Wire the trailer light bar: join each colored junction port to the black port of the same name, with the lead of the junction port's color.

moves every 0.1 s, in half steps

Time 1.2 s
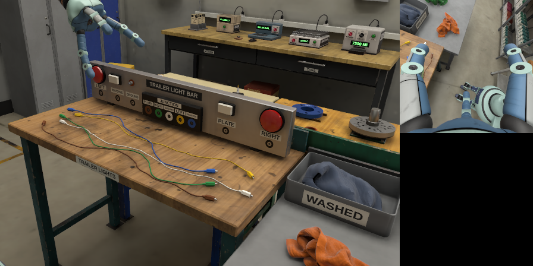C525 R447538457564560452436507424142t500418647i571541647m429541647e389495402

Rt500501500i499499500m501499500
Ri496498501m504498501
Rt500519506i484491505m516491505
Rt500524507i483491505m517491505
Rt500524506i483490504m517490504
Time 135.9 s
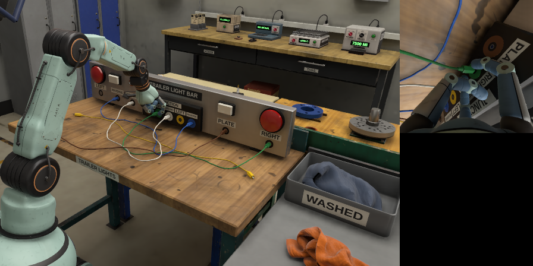C525 R454637607526589537552455573032t500528600i521507641m479507642e402550511

Rt500500503i496502503m504503503
Rt500500501i497501502m503501502
Rt500500501i499501502m501501502
Ri500501502
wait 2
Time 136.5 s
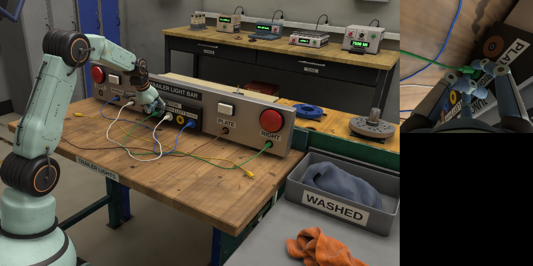C525 R454637607526589537552455573031t500528602i518510646m481510646e402550511

R494502492502500499500m501500500
R487504481t500500499
R483504477504498498500
R485504480
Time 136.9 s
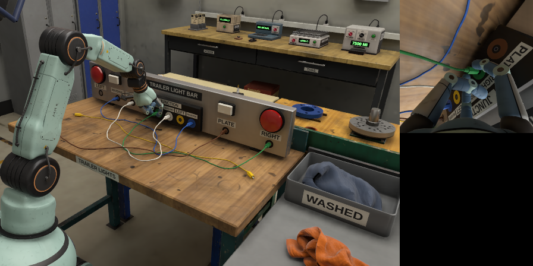C525 R452637604526589538551454573031t500528602i518510647m482510646e400548508

R491504489
Rt500500501
hold
hold
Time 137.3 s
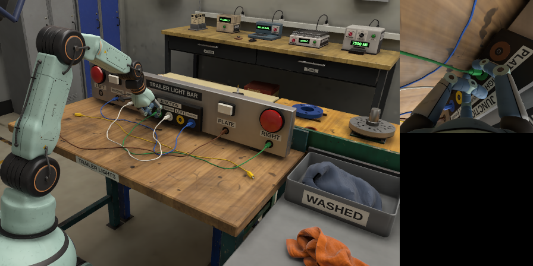C525 R451638602526588539550453572031t500528602i518510647m482510646e399548507

Rt500500499i497499500m502499500
Rt500500499i496498498m503498498
hold
Ri497498498m503498498
Rt500500501i497498498m503498498
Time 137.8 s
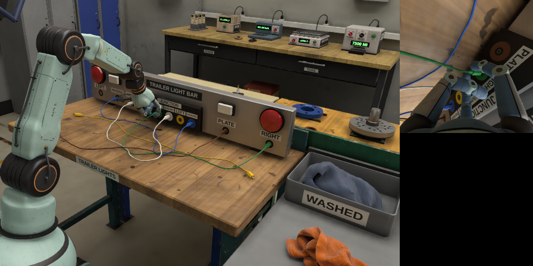C525 R451638602526588539551453573025t500528601i514508645m485508644e399548507

Ri497498498m503498498
Ri497498498m503498498
Rt500500499i497498498m503498498
Rt500500499i497498498m503498498
Ri497498498m503498498
Rt500499501i497498498m503498498
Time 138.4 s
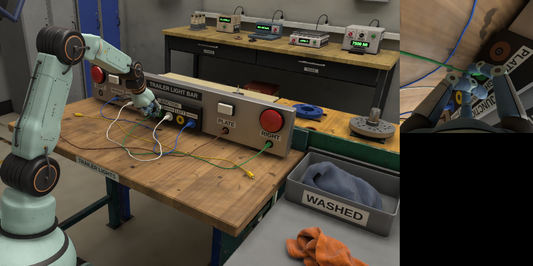C525 R451638602526588539551453573017t500528602i509505641m490505641e399548507

Ri497498498m503498498
Ri497498498m503498498
R503502501i497498498m503499498
R504506505t500500499m503499498
R506504508i497499498m503499498
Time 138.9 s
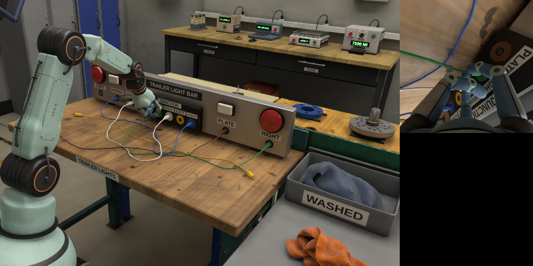C525 R451639603526588539551453573014t500527602i508503640m491503640e400548508

R509500511i496499498m504499498
R511500515t500500499i496500498m504500498
R512502517i496501498m504501498
R514502518t500499500i498502500
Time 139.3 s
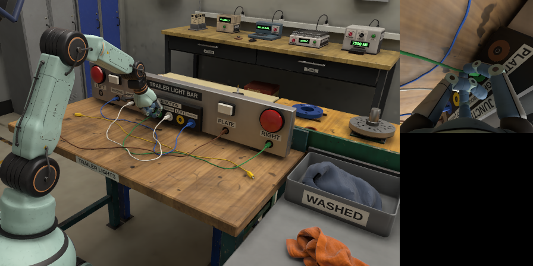C525 R452639605526589538551454573013t500527601i508498637m492498637e401549510

R515500520501500497500m502503500
R515500520m501503501
R516500521t500500499i499507502
Ri498508502m503507502
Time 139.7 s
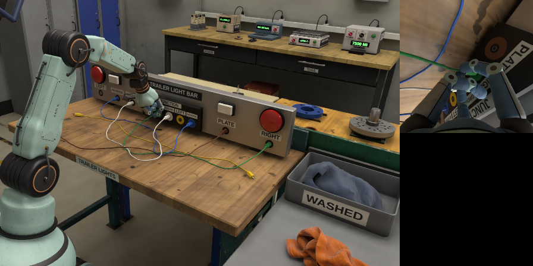C525 R454639607527588538550453573018t500526601i508491634m492491634e402550512

R511502515
hold
hold
R500502500t500502502
R493502490t500502501
